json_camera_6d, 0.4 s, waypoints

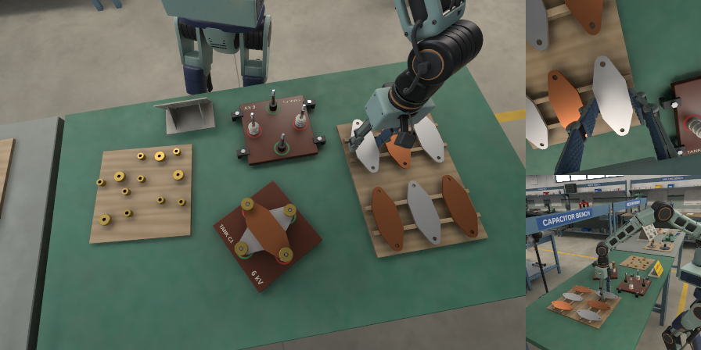R 266 -83 605, 3 33 94, -99 16 -3, 57. Base. Camera 602, -3 -33 -94
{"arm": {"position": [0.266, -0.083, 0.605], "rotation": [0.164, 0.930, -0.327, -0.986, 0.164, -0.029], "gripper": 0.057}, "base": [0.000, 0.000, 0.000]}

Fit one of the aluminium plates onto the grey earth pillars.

{"arm": {"position": [0.237, -0.115, 0.538], "rotation": [0.165, 0.930, -0.330, -0.986, 0.164, -0.029], "gripper": 0.048}, "base": [0.000, 0.000, 0.000]}
